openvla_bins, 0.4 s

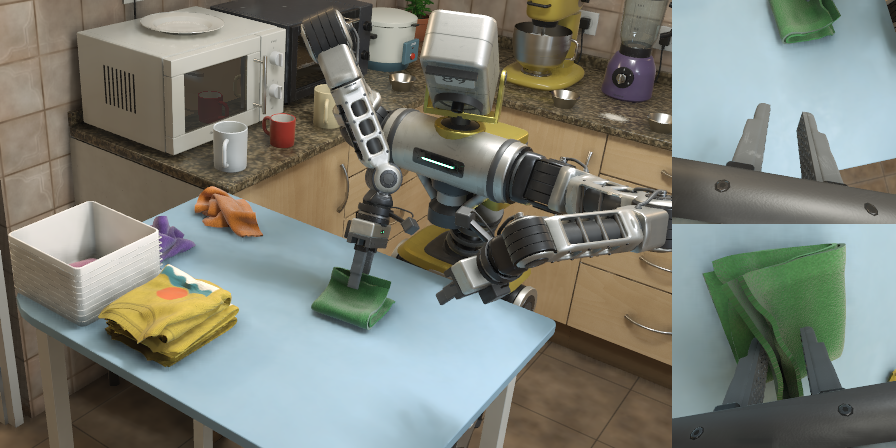R 42 112 1670, -24 97 5, -35 -4 -94, 30. L 186 112 1376, -41 42 81, 82 -22 52, 26. Base. Camera 906, 6 -89 -46

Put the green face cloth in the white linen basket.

123 105 109 156 139 102 94 128 128 128 128 128 128 59 128 128 128
